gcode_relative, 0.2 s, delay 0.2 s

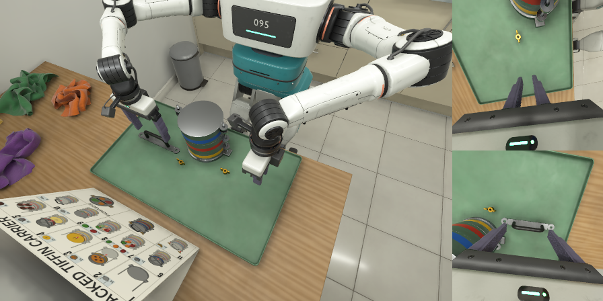R 527 -225 77, 0 0 -100, 0 -100 0, 114. L 518 173 84, -1 0 -100, -100 4 1, 26. Base. Camera 782 253 679, -42 -30 -85, -47 88 -7

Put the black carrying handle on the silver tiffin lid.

T1 G91 G1 X0.0 Y0.0 Z-2.0 A0.0 B0.0 C0.2 S113.8
